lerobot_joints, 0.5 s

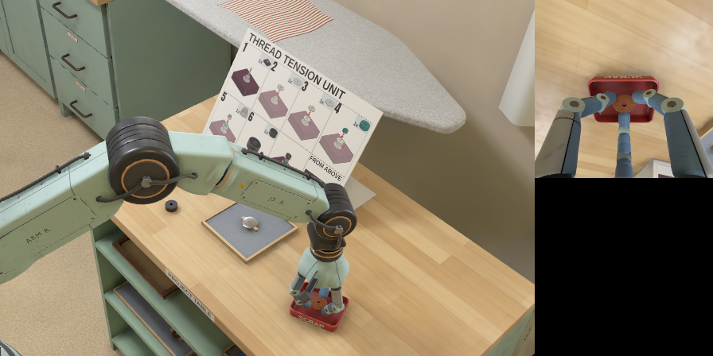R joints 38 46 68 7 56 -113, 473 -387 32, 1 -1 -100, 31 95 -1, 28, tips 0 -22 146, 20 11 147, -19 12 147. Torso joints 192. Camera -287 -783 1136, 60 42 -68, 61 -79 5
{"j1.pos": 37.8, "j2.pos": 46.4, "j3.pos": 68.4, "j4.pos": 7.4, "j5.pos": 56.3, "j6.pos": -113.3, "grip.pos": 20, "thumb_x.pos": 0.0, "thumb_y.pos": -21.9, "thumb_z.pos": 146.4, "index_x.pos": 19.9, "index_y.pos": 11.1, "index_z.pos": 146.6, "middle_x.pos": -18.8, "middle_y.pos": 11.6, "middle_z.pos": 146.6, "t1.pos": 191.9}

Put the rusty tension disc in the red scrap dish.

{"j1.pos": 37.6, "j2.pos": 47.4, "j3.pos": 68.2, "j4.pos": 7.3, "j5.pos": 55.7, "j6.pos": -113.3, "grip.pos": 10, "thumb_x.pos": 0.0, "thumb_y.pos": -15.6, "thumb_z.pos": 144.7, "index_x.pos": 11.9, "index_y.pos": 8.1, "index_z.pos": 143.6, "middle_x.pos": -11.4, "middle_y.pos": 6.3, "middle_z.pos": 143.5, "t1.pos": 191.9}
